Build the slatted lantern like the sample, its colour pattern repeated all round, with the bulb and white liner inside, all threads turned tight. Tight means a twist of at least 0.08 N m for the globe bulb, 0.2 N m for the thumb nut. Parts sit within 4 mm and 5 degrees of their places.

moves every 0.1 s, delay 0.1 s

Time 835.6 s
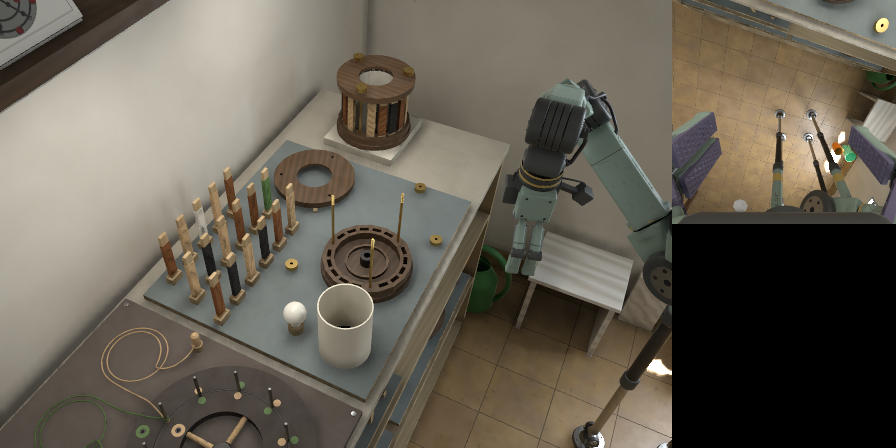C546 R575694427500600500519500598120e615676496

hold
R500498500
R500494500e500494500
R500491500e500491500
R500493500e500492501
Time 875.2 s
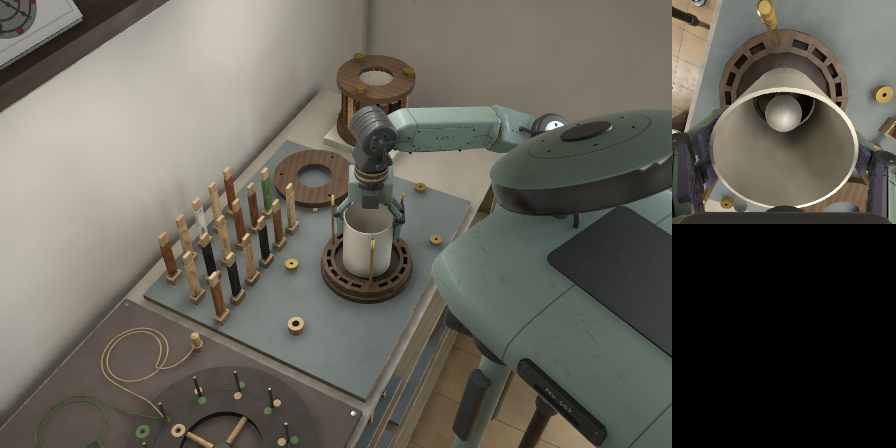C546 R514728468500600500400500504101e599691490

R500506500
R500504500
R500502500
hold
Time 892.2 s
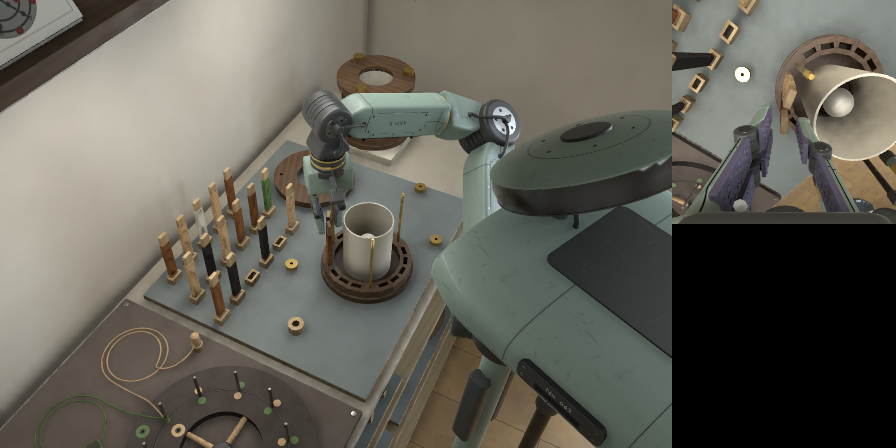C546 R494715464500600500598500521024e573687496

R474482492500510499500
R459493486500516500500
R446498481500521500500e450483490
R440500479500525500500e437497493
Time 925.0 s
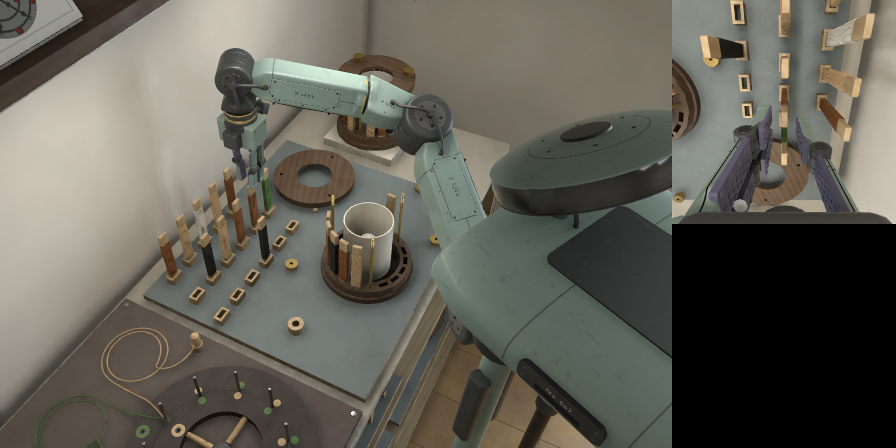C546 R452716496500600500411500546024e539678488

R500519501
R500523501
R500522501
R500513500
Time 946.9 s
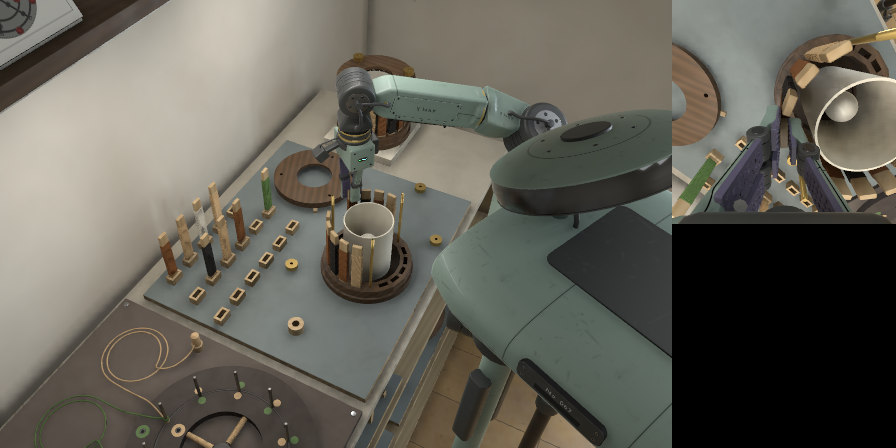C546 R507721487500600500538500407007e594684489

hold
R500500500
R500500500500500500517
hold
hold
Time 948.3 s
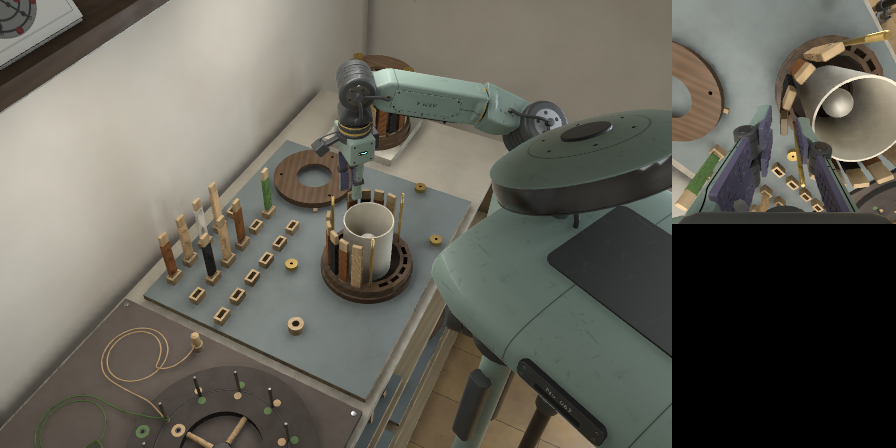C546 R506715487500600500538500407024e593681488

R467488505500492500500
R452496507500487500500
R442499508500484500500
R437500509500483500500
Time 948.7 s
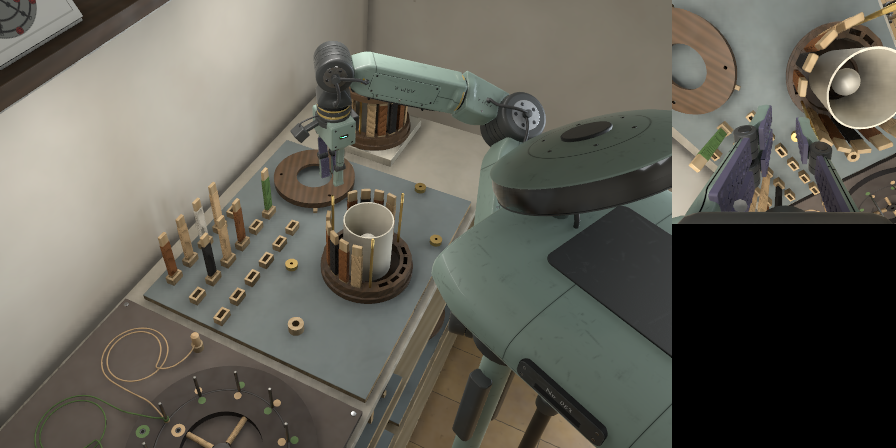C546 R494708489500600500547500412024e579678490

R434501510501483501500
R434501510501483501500
R433501509501483501500
R434502509501483501500
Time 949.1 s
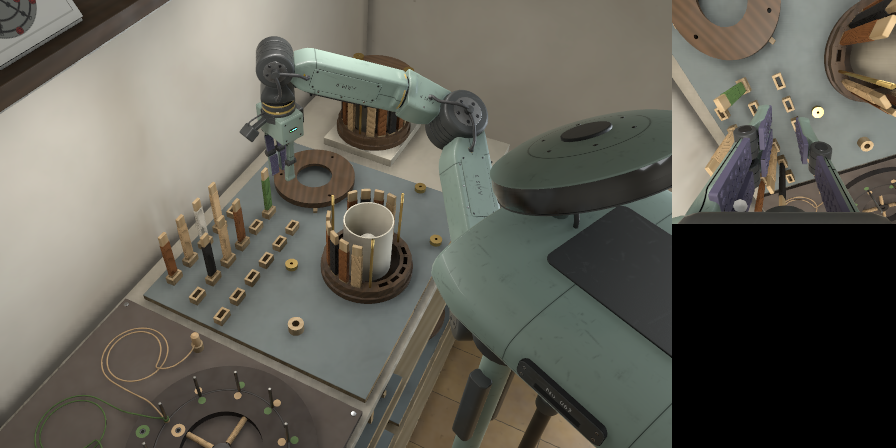C546 R468708493501600499567499426024e552679492

R435505509501483501500
R441511509501484501500
R450517508501486501500
R463519506501489501500
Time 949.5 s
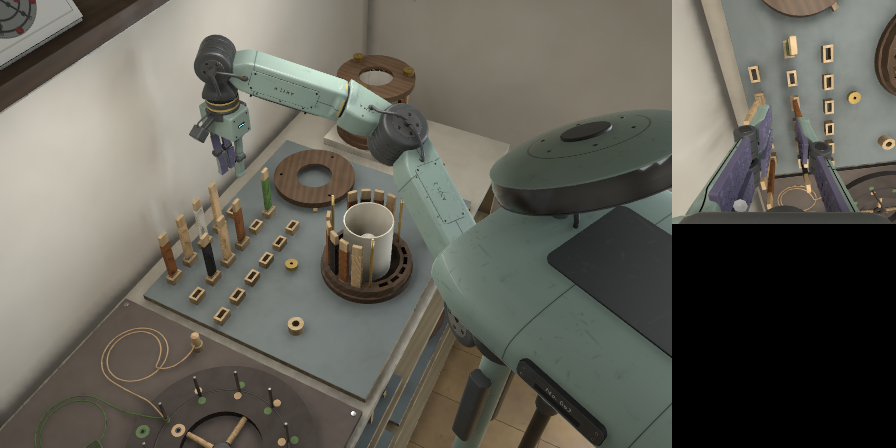C546 R442710496501600499582499443024e524683484

R476517504501492501500
R489510503
hold
hold
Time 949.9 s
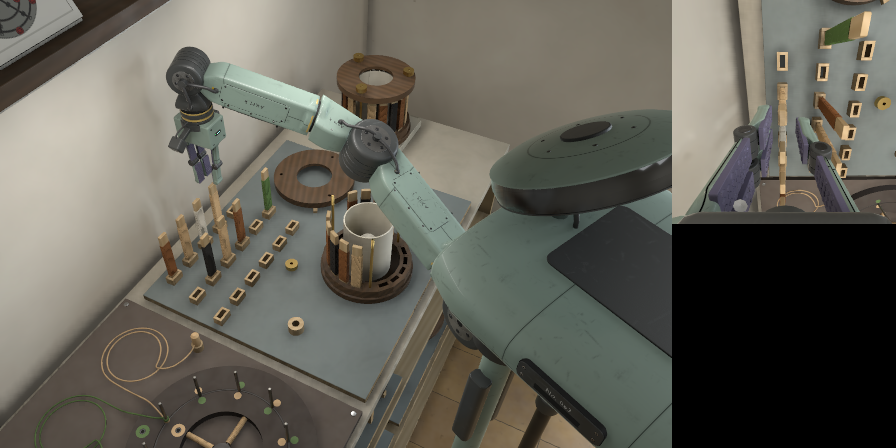C546 R431716497501600499589499453024e513687479

hold
R500510500
R501520500
R501526501
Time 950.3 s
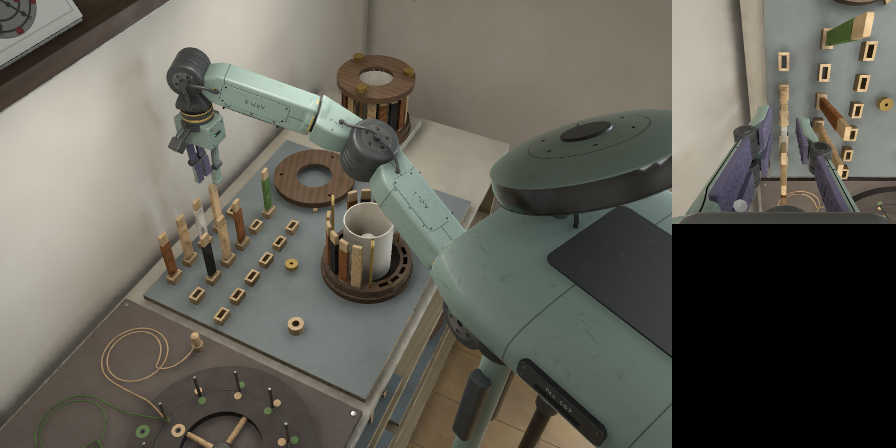C546 R431717497500600500588500453024e514687480

R500522501
R500513500
hold
R500500500
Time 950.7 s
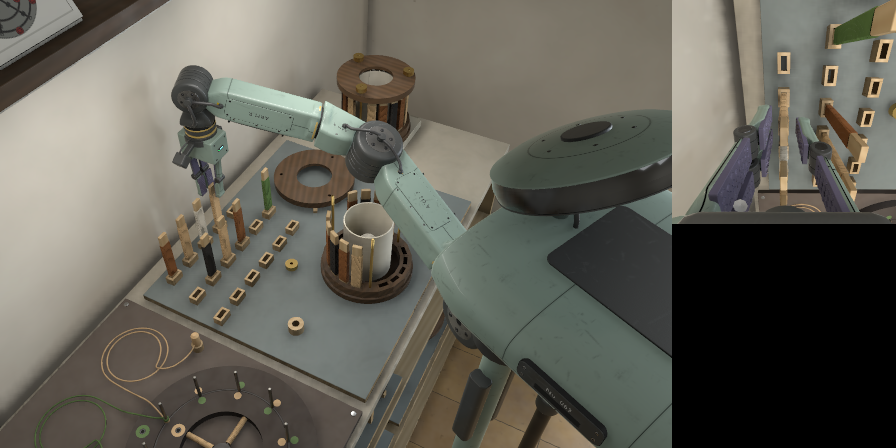C546 R431726497500600500588500453024e516691484

hold
R500500499500500500476
hold
hold
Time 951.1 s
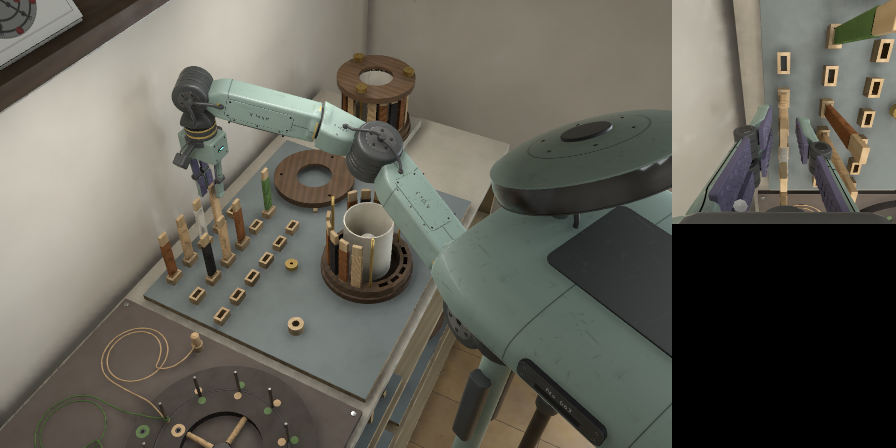C546 R431726497500600500588500453023e516691484

hold
hold
hold
hold
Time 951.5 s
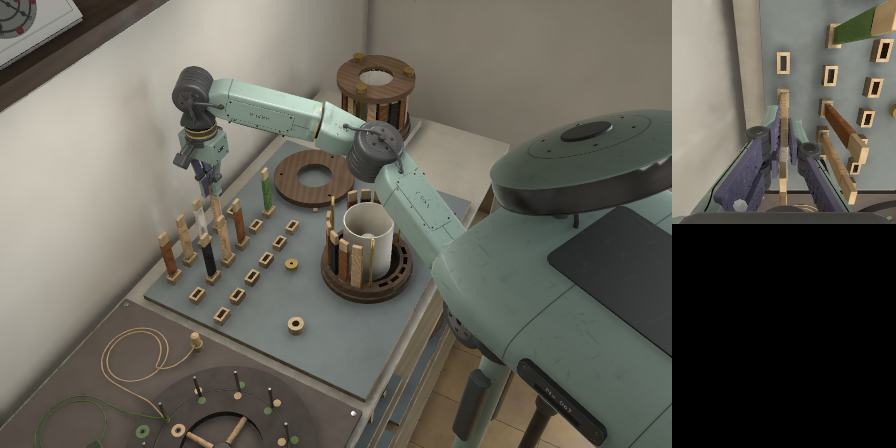C546 R431726497500600500588500453008e516691484

hold
R500498500
R500489500
R501478500
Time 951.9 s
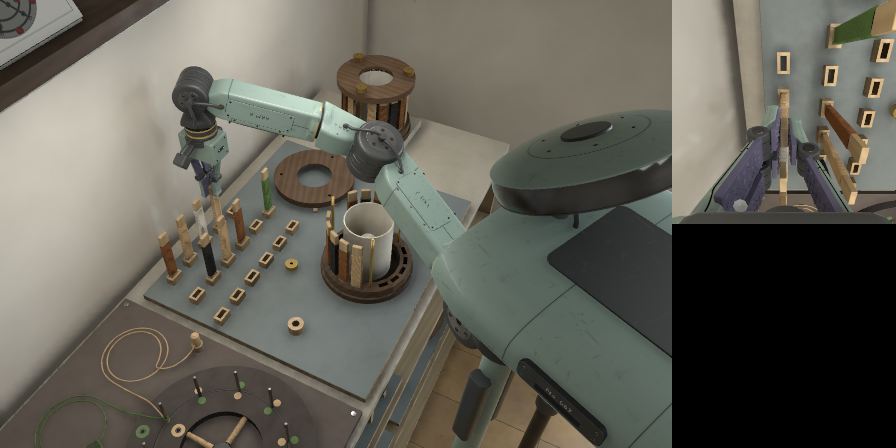C546 R431726497500600500588500453007e516691484

R507469499
R516467498500502500500
R533471496500505500500
R549478494500508500500
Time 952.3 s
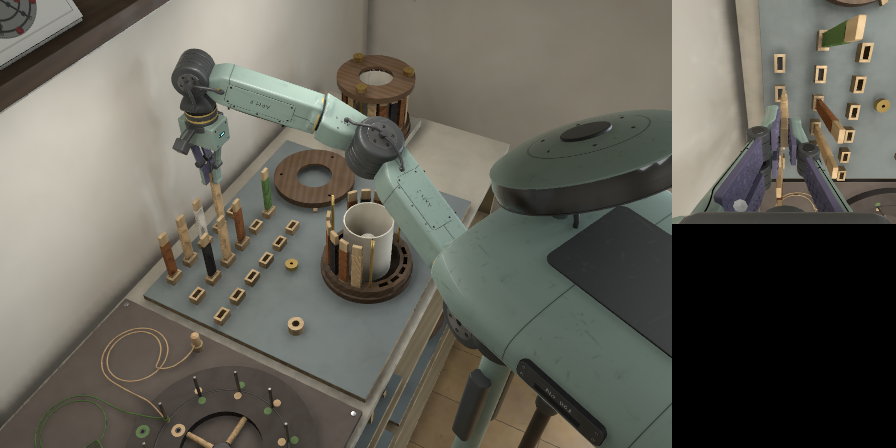C546 R434715497500600500588500453007e517686482

R561486493500510500500
R566492492499511500500
R567497492499511499500
R568500492498511499500
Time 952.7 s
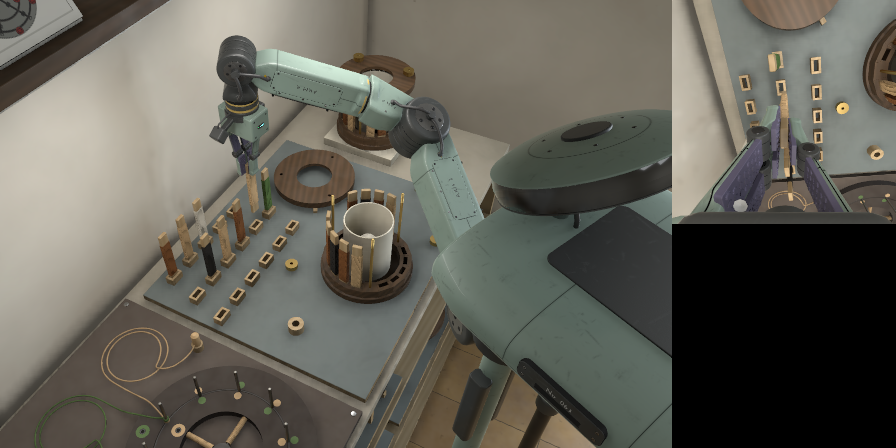C546 R457708494499600501581502442007e541681490

R569501491498511499500
R568501490499511499500
R561501486499509499500
R551502481499506499500
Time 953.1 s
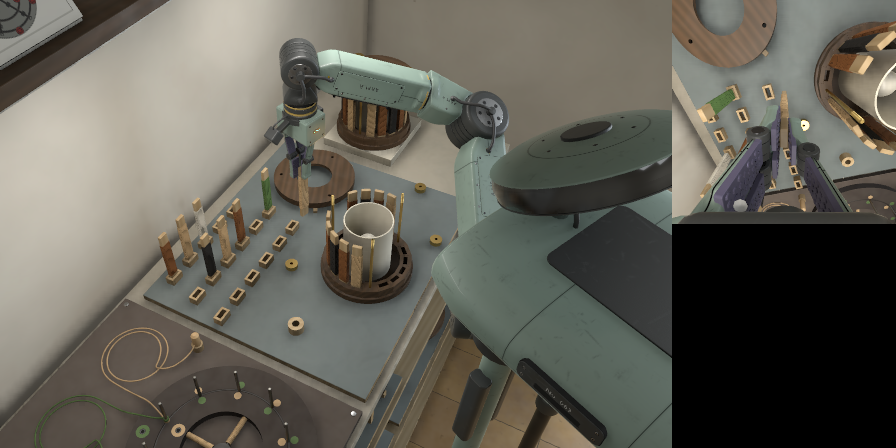C546 R484708491499600501571502430007e569680493

R534506481
R520511485e521502496
R508517491
R503520497
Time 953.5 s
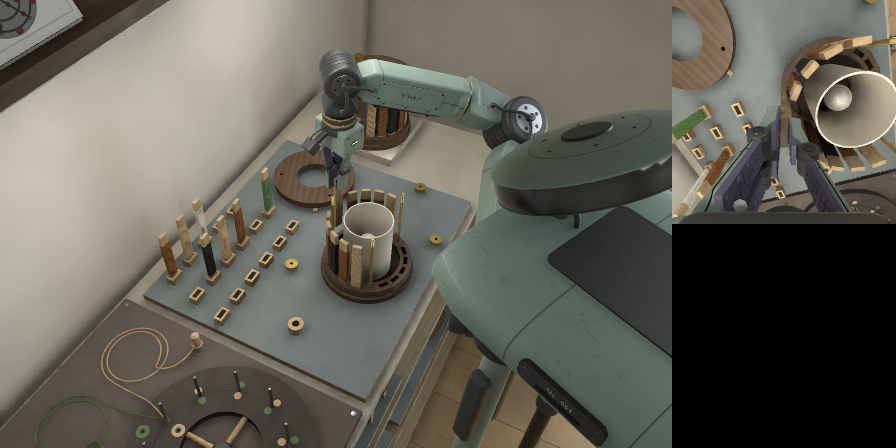C546 R500710484499600501568501426007e584681491

R500514500
R500506500
hold
hold
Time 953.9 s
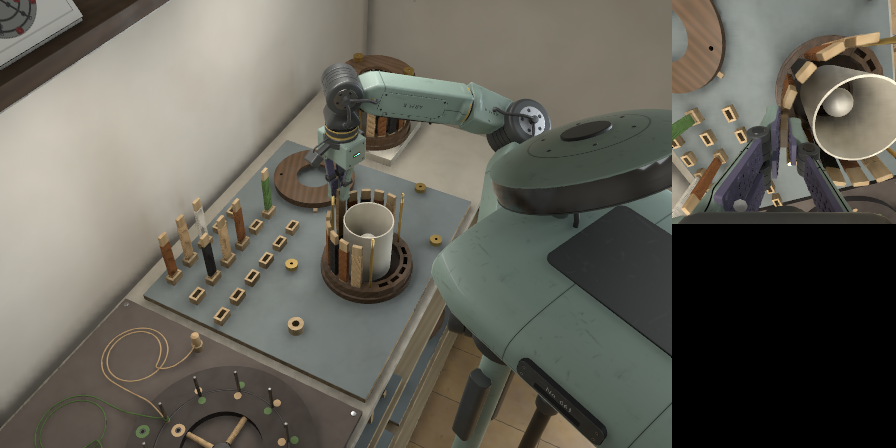C546 R500716483500600500567500426007e586683492

R500502500
R501503500
R501506500
R500509500
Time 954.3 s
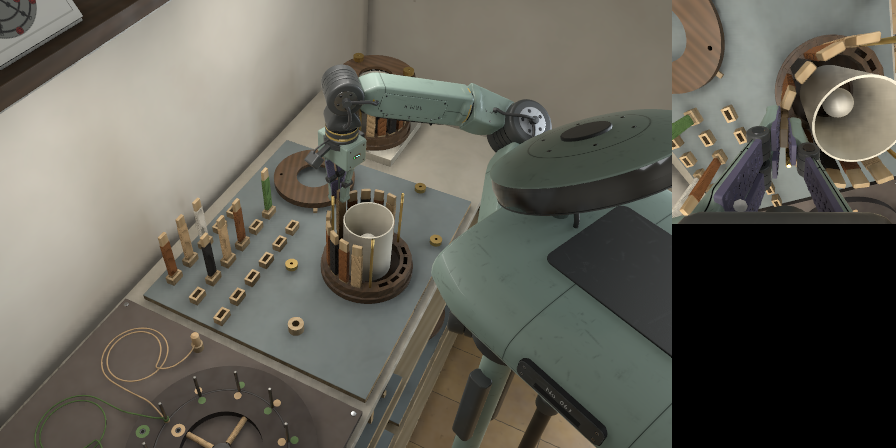C546 R501717483500600500567500426007e586684492

R500513500
R500514500
R500509500
hold
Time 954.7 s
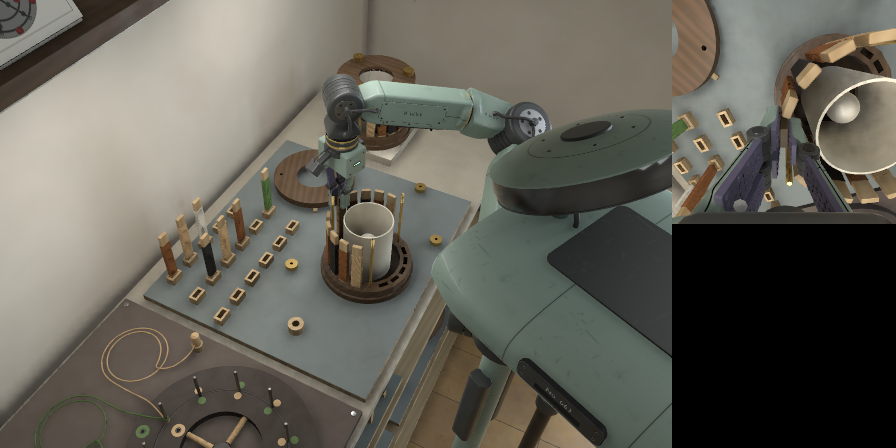C546 R501722483500600500567500426007e587686492

hold
R500501500500500500517
hold
hold
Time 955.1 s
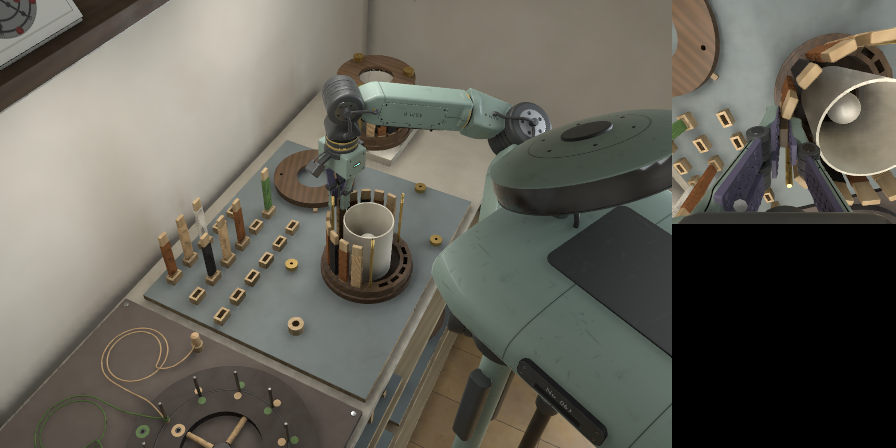C546 R501722483500600500567500426010e587686493

hold
hold
R500499500
R500494500
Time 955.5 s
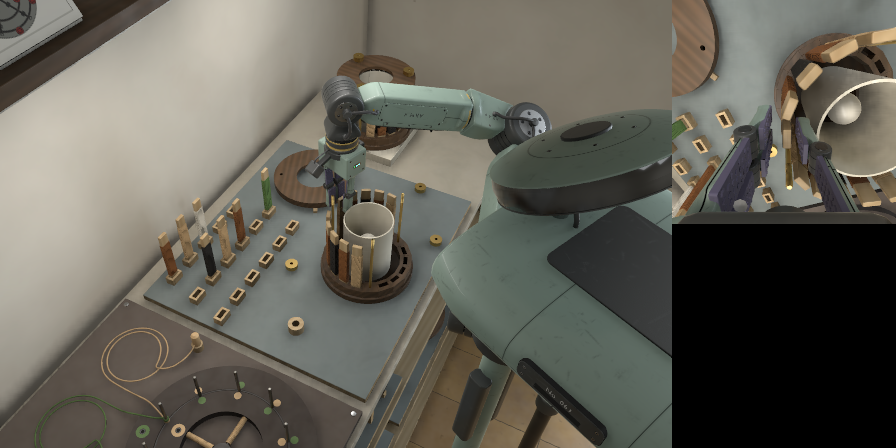C546 R501722483500600500567500426024e587686493

R500485500
R498475500
R496468499
R487471498500499500500
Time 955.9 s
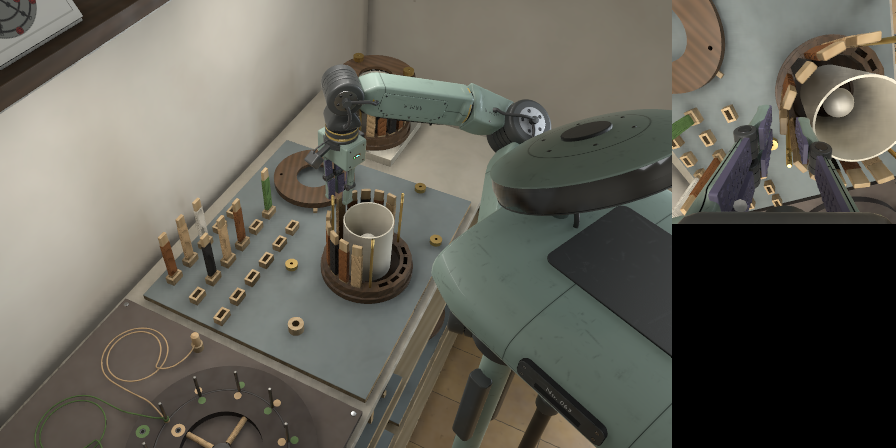C546 R500715483499600500567501426024e586684492

R475482495500496500500
R460493493500494499500
R447498491500492500500
R439500490500490500500
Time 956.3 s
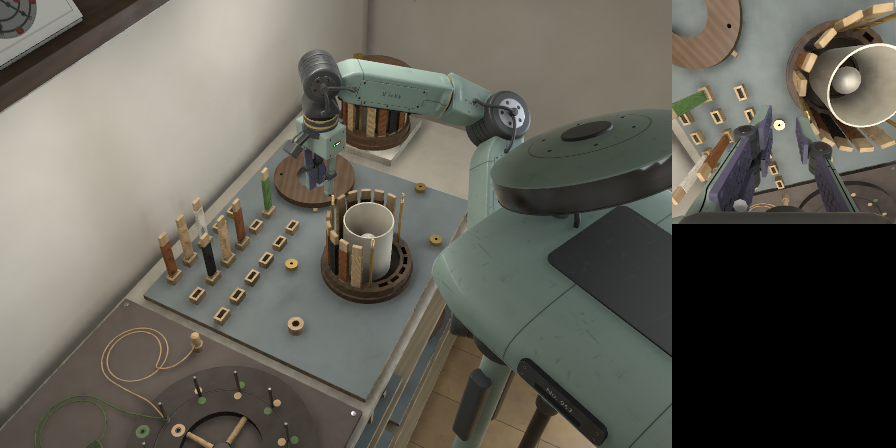C546 R488708481500600500572500430024e575678491

R435500489500489500500
R434501488501489501500
R434502488501490501500
R439507489501490501500
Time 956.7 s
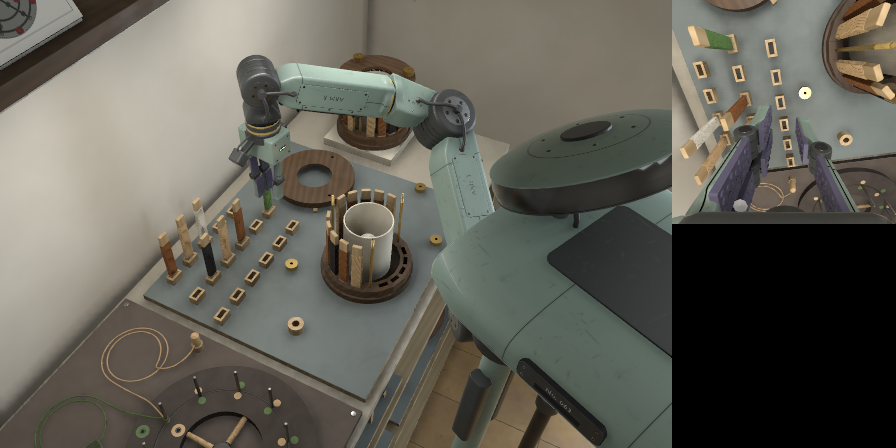C546 R462708476501600500581499442024e549677490

R443514490500491501500
R456519493500492501500
R469519495500494501500
R484514498
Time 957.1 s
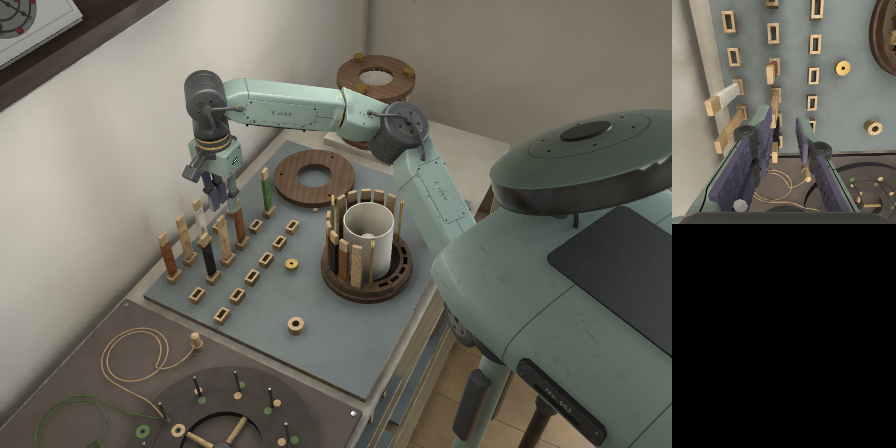C546 R441713472501600500588499452024e527680484

hold
R499502501
hold
hold
hold
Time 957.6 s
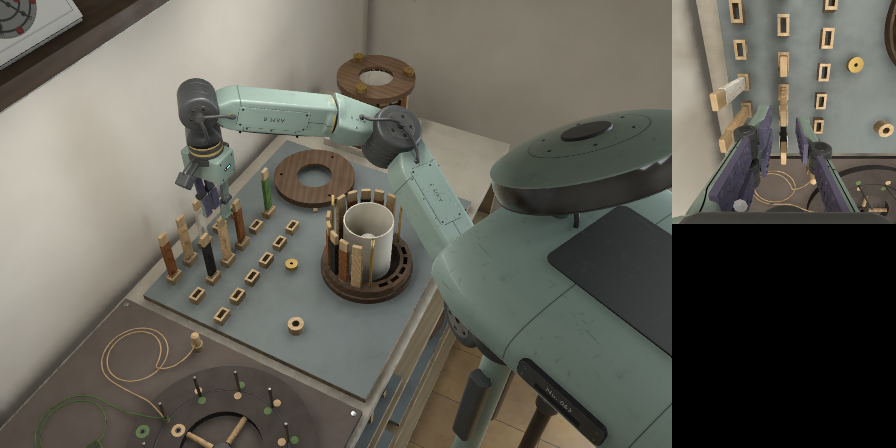C546 R439716472500600500588500453024e524682484

R500510500
R501519501500499500500
R501525501
R500522500
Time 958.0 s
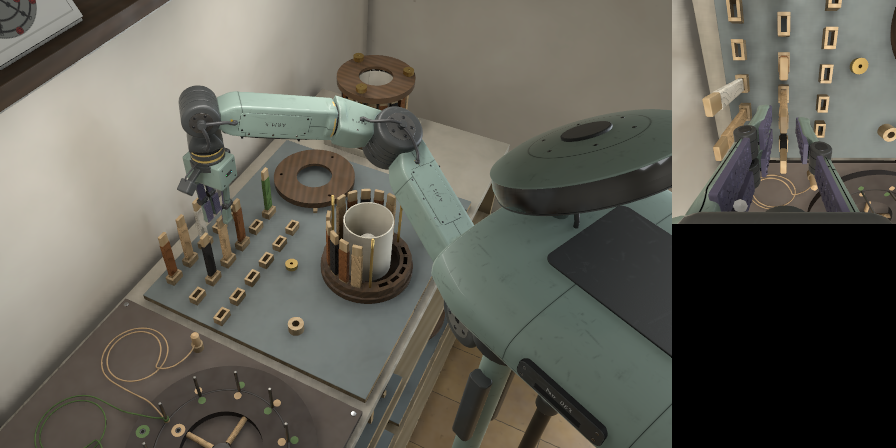C546 R439721472500600500589500454024e525684485

R500513499
hold
hold
hold
R500500500500500500476
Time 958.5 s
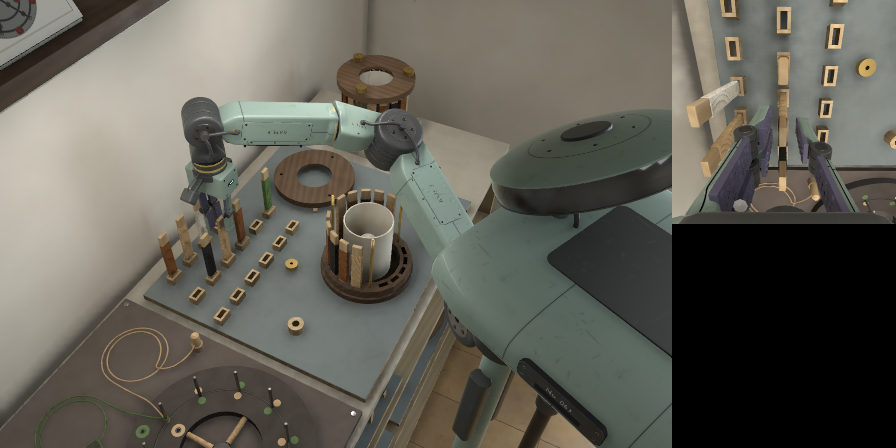C546 R439726472500600500589500454024e525686487

hold
hold
hold
hold
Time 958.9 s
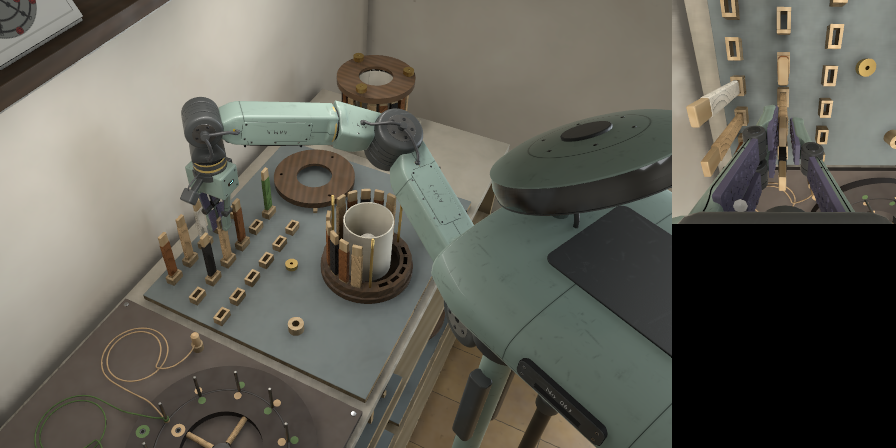C546 R439726472500600500589500454008e525686487

hold
hold
hold
R500495500
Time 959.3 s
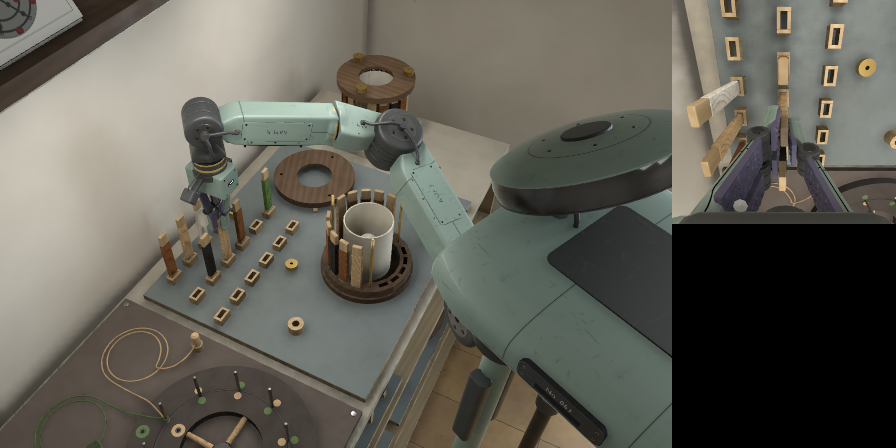C546 R439726472500600500589500454007e525686487

R500485500
R503474499500501500500
R508467496500502500500
R521467489500505500500
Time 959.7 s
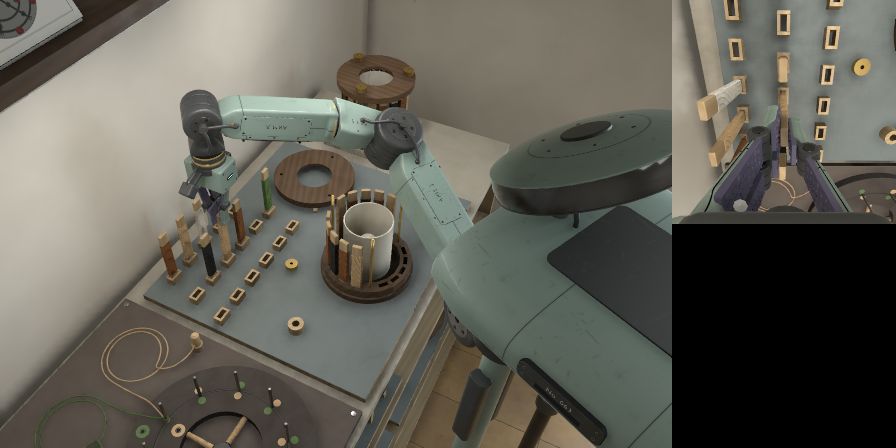C546 R439720472500600500589500453007e525684486

R535474482501509500500
R548483476500512500500e538490509
R556490472499513500500e542497513
R560495471499514499500e545497511
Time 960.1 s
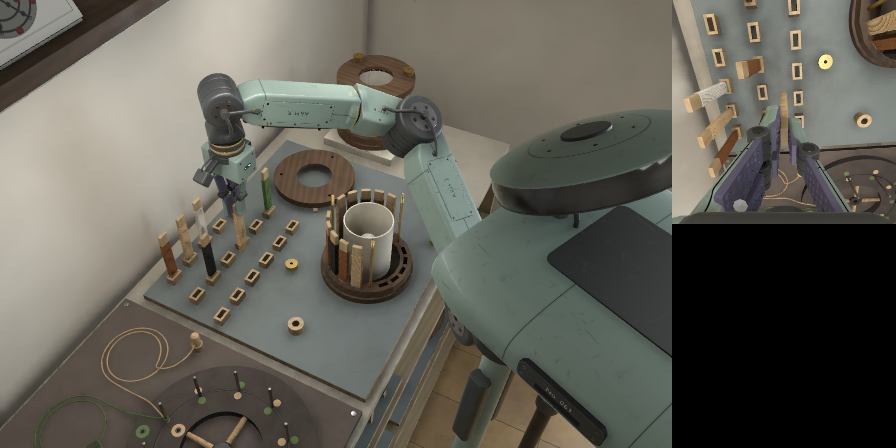C546 R452709465499600501583501444007e536677486

R560498471499514499500
R560500469499514499500e545496505
R562501469499515499500e539506507
R561501470499515498500e537506505
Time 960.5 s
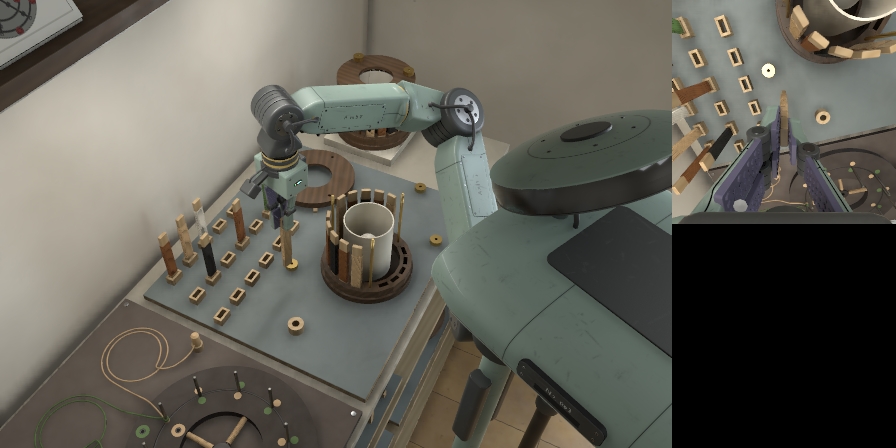C546 R477708454498600501570502429007e555676490

R561501471499515498500
R562500474499514499500
R563500479499514499500
R559500488499513499500
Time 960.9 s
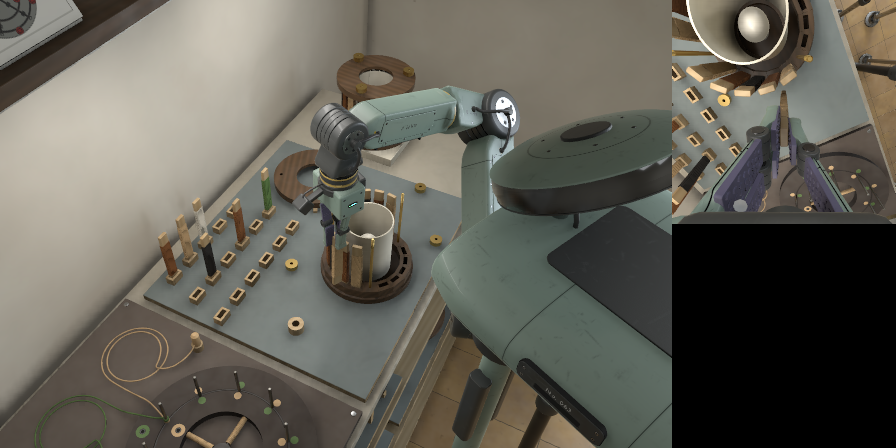C546 R502708442499600501554502416007e572677491

R551501497499512499500e549511493
R536501508499509499500e542510492
R518501518499505498500e527510496
R504503523
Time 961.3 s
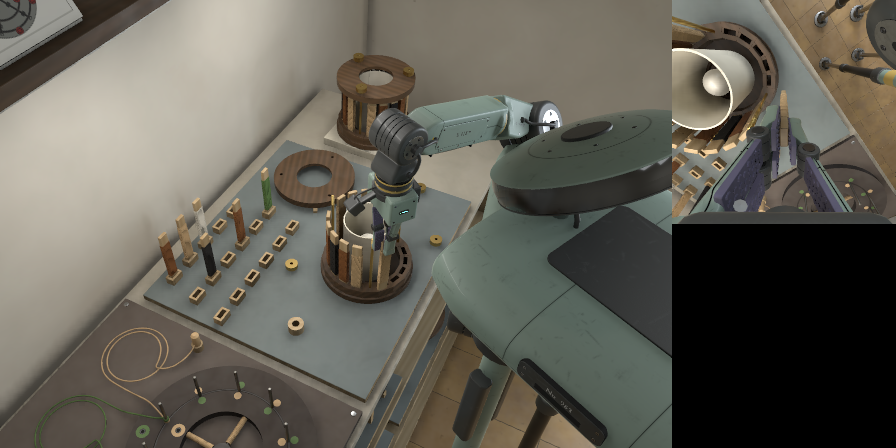C546 R522708441499600501540501408007e592680488

R496508522
R495514515
R497519507
R499517501
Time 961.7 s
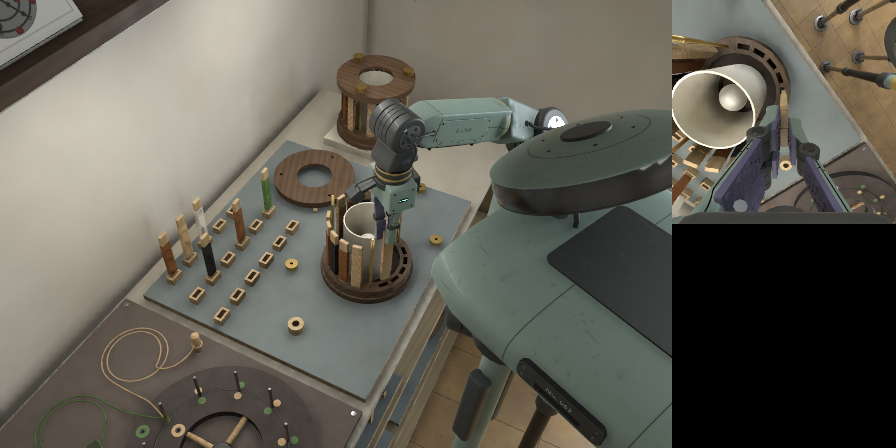C546 R522711449500600500538500408007e595685489

R500509500500501501500
hold
hold
hold
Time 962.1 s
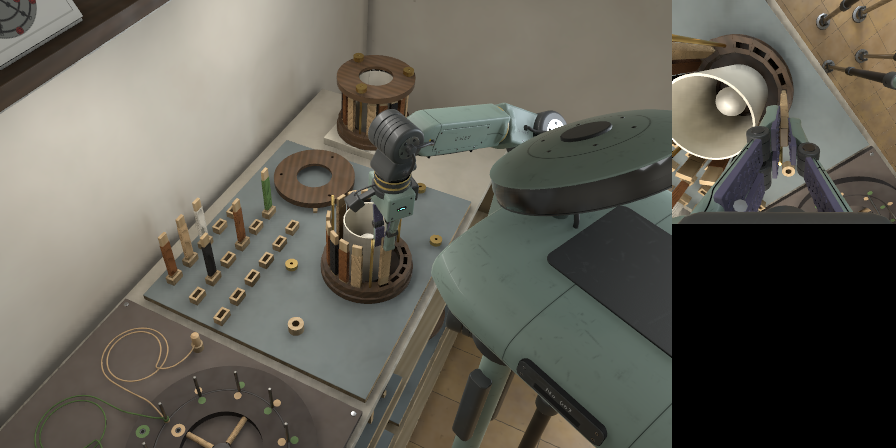C546 R522716449500600500538500407007e596688490

R500500499
R501501499
R501505499
R500509500
R500512500
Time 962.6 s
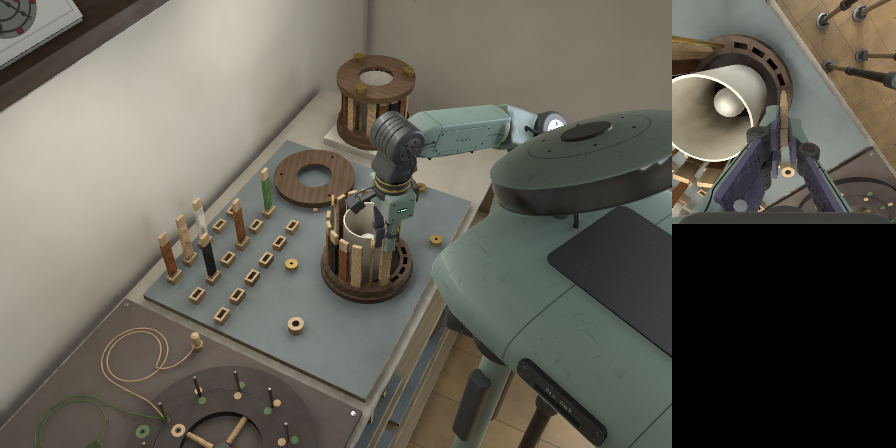C546 R522717449499600500538500407007e596688490

R500513500
R500510500
hold
hold
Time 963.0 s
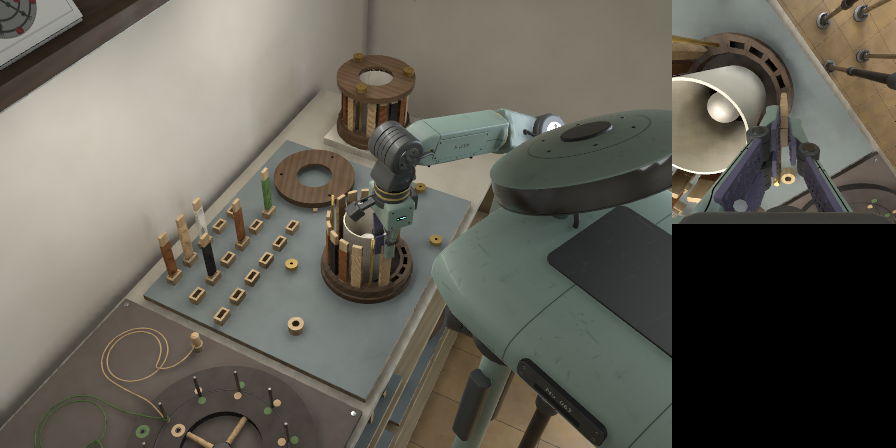C546 R522722449500600500538500407007e597690491

hold
R500500500500500500517
hold
hold
hold
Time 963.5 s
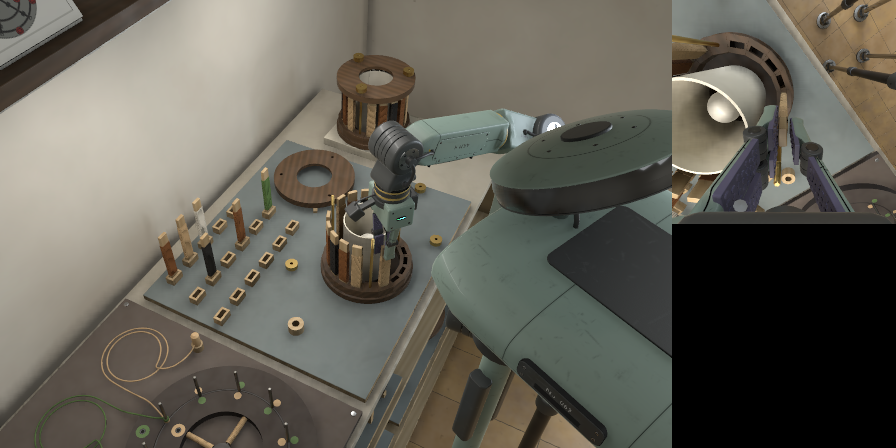C546 R522722449500600500538500407015e597690491

hold
hold
R500494500
R500483500
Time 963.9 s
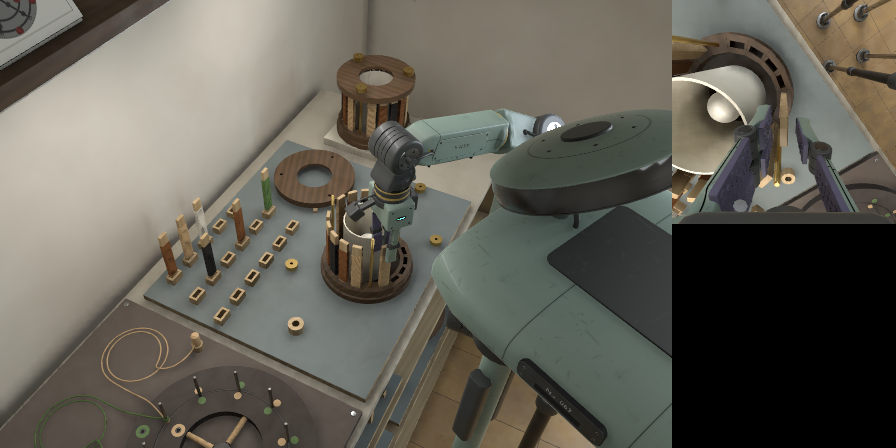C546 R522722449500600500538500407024e597690491

R498474500
R494469501500499500500
R483474502500497500500
R469485503500495499500
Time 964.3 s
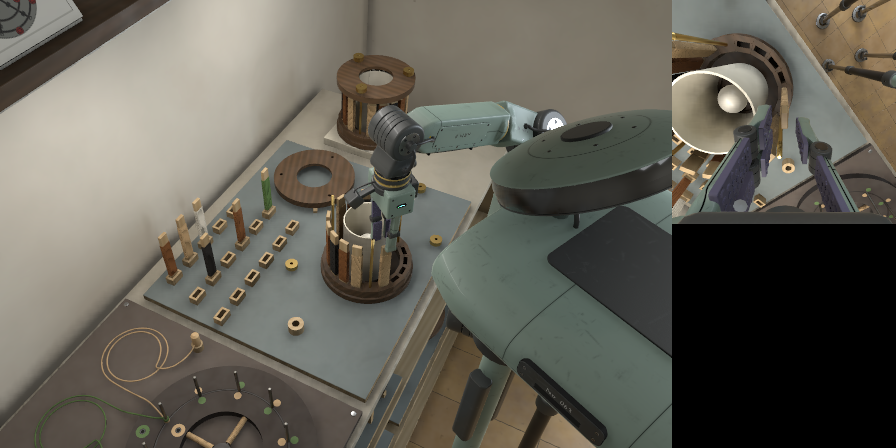C546 R521712449499600500538500408024e595686490

R453495505500492499500
R440499506500489500500
R433500507500488501500
R431500508501488501500
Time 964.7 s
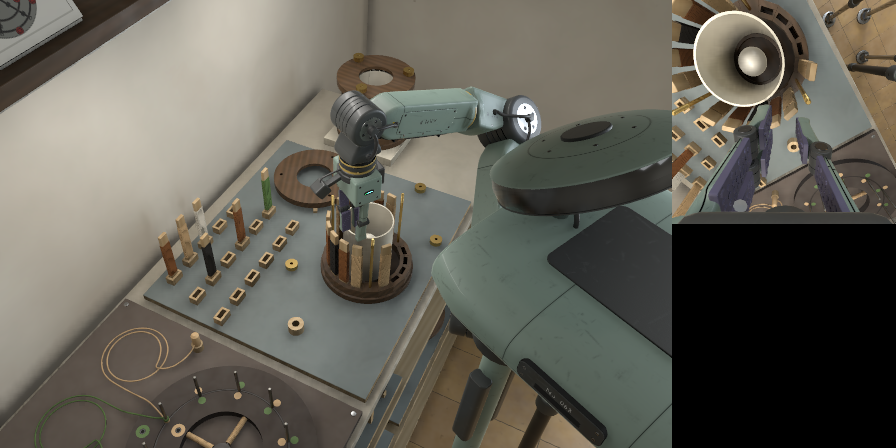C546 R504708451501600500548499412024e577680492

R430500508501487501500
R430501507500487501500
R431501507500488501500
R431501507501488502500
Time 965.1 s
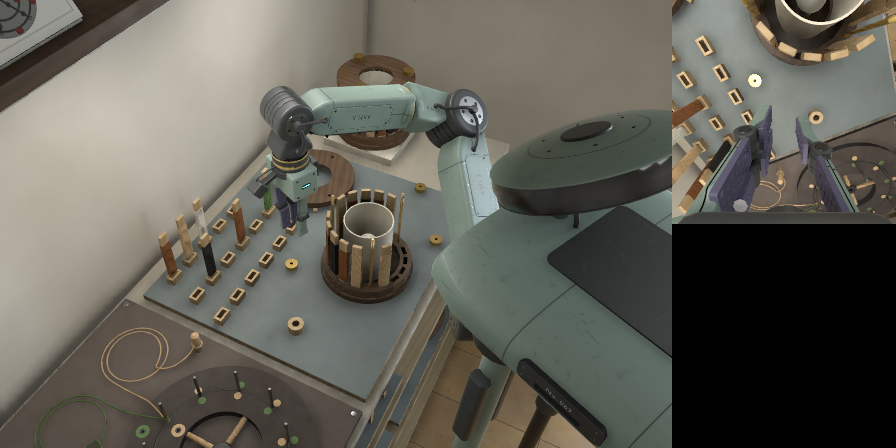C546 R476708454501600499563499422024e552677491

R430501508501487502500
R431501508501487501500
R431501508501488501500
R431502507501488502500
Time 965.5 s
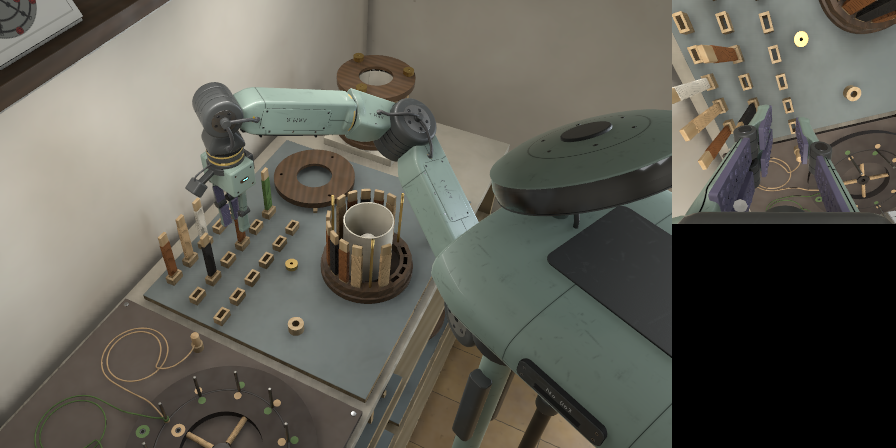C546 R447708457501600499575499434024e527679483

R434507507501488502500
R438514506501488501500
R451519505501490501500
R466520504501493501500
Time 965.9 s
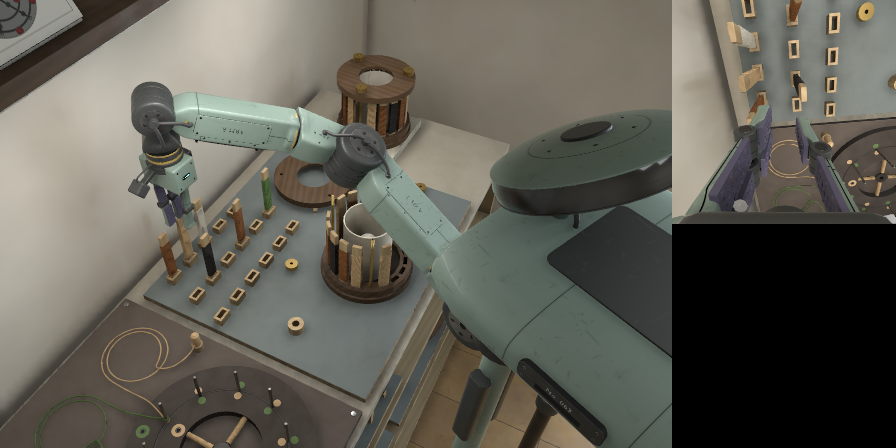C546 R421710459501600499585499447024e504683468

R482515503501496502500
R492507502
hold
hold
